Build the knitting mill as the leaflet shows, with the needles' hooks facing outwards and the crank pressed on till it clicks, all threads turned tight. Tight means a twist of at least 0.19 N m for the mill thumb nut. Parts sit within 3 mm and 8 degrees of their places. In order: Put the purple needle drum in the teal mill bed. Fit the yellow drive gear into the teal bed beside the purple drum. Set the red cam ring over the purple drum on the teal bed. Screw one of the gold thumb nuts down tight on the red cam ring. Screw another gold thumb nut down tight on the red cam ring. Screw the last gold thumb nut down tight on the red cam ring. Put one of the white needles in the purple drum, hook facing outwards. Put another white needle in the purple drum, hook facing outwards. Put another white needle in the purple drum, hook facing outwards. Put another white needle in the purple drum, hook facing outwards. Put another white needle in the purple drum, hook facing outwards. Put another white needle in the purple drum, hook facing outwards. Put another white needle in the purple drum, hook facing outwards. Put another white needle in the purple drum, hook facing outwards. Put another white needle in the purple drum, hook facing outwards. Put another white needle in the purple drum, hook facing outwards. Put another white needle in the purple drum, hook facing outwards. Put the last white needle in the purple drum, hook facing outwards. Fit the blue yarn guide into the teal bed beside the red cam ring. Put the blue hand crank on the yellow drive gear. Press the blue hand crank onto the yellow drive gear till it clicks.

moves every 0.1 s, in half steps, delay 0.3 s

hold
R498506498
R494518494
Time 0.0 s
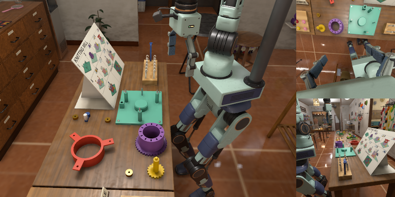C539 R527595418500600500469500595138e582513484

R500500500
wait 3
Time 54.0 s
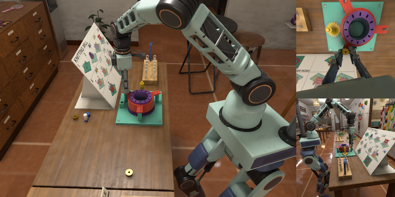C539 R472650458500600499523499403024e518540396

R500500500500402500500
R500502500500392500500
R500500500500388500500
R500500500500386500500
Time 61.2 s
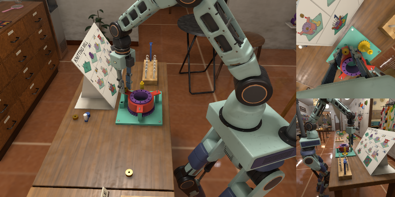C539 R472650459500600499554500584032e529532414

R500500498498386500500
R500500500498386500500
R500500500500384502500
R500500500500386502500
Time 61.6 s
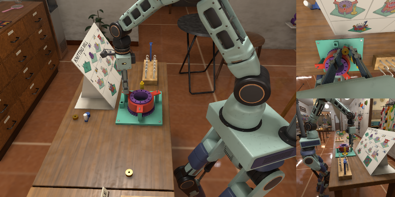C539 R472650459501600500471500596032e533531420

R500500500500386500500e511500519
R500500500500384500500
R500500498498388500500
R500500500498396500500
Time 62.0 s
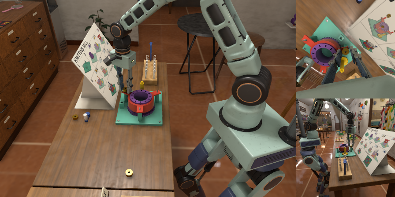C539 R472650459500600500409500541032e536530425

R500502500500408502500
R500500500500428502500
R500498500500456500468
R500500500500494500500
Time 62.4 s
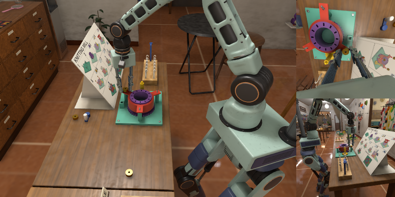C539 R472650459501600499408500461032e538531430

R500502500500528500500
R500500500500558500500
R500500500500580500500
R500500500500598500500
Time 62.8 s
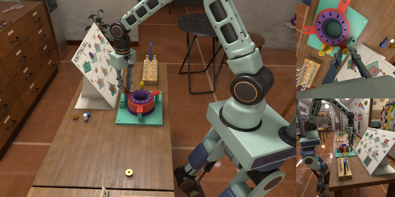C539 R472650459500600500426500433025e540531433

R500500500500610498500
R500500500500614498500
R500500500500614498500
R500500500500614498500
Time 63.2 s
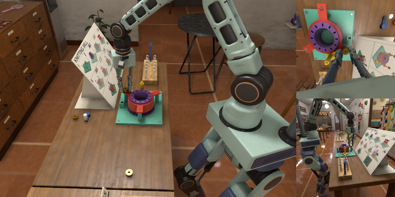C539 R472650459500600500401500483024e538531429

R500500500500616498500
R500500500500614498500
R498500500500614498500
R498500500500616498500
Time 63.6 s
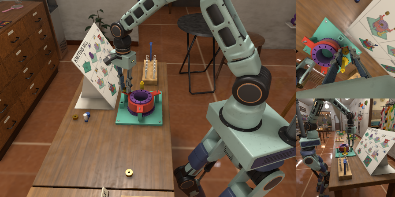C539 R472650459500600500422500563024e535530423

R500500500500616500500
R500500500500616500500
R500500500500616500500
R500500500500616500500
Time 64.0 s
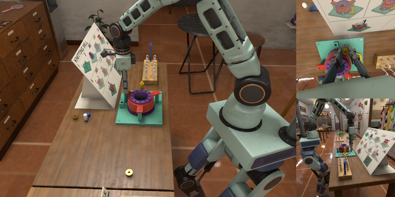C539 R472650458500600500497500600024e531531417

R500500502500614500500
R500500502500616500500
R500500502500614500500
R500500502500614500500
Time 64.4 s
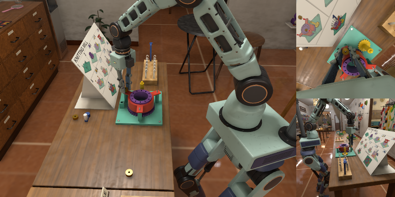C539 R472650458500600500574500567024e528532412

R500500502500614500500e478516463
R500500502502614500500
R500498502502614498500
R500498502502604498500
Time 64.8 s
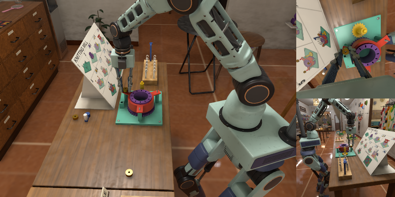C539 R472650458500600499599500488024e524535406

R500498502500590500500
R500498502500568500500
R500498502500548500500
R500498500500524500500
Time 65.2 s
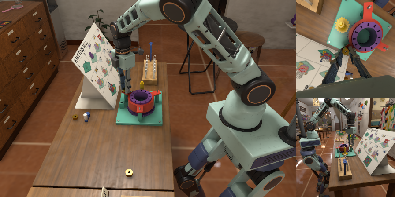C539 R472650458500600499558499418024e519539399

R500498500500508500500
hold
hold
R500498502500482500510
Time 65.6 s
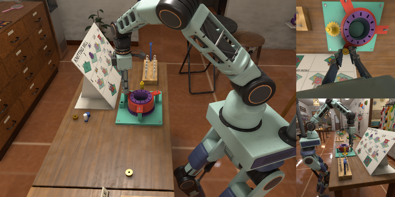C539 R472650458500600499524499403024e518540396

R500498500500462500507
R500500500500440500500
R502502500500420498500
R502500500500404498500
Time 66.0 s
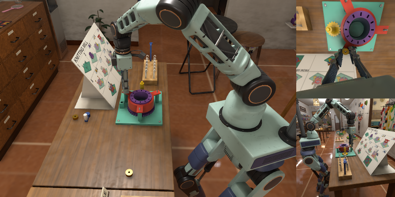C539 R472650458500600499528499404027e518540396

R500500500500392500500
R500500500500386502500
R500500500500386500500
R500500500500384500500
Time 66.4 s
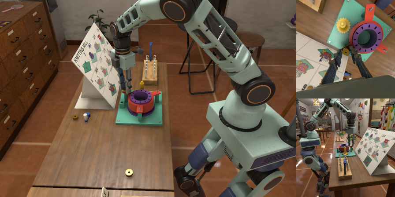C539 R472650458501600499575499434032e521537401

R500500498500384500500
R500500500500384500500
R500500500498386500500
R500500500498386500500
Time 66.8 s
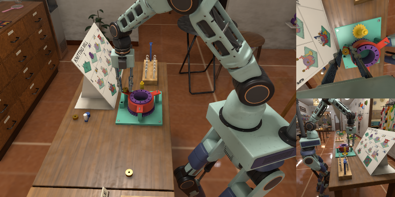C539 R472650458500600500599500513032e525534407

R500500500500384500500
R500500500500386500500
R500502500500386500500
R500500500500386500500
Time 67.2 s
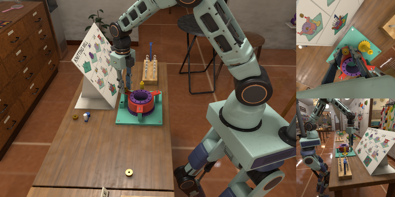C539 R472650459500600499554500584032e529532414

R500500498500386500500
R500500500498384502500
R500500500498384500500
R500500500500386500500e511500519
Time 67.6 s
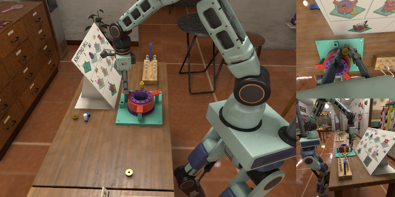C539 R472650459501600500472500596032e532531420

R500500498500384502500
R500500500500384502500
R500500502500388500500
R500502500500396500500
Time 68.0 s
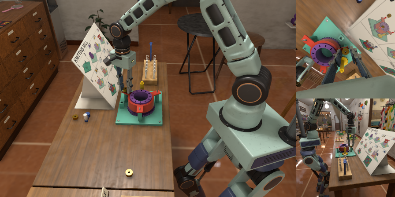C539 R472650459500600500409500541032e535531425

R500500500498408500500
R500500500498430500500
R500500500500456502468
R500500498500492502500
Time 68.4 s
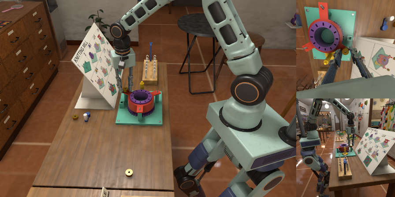C539 R472650459500600500408500460032e538531430

R500498500500526500500
R500498500500558498500
R500498500500580500500
R500498500500594500500
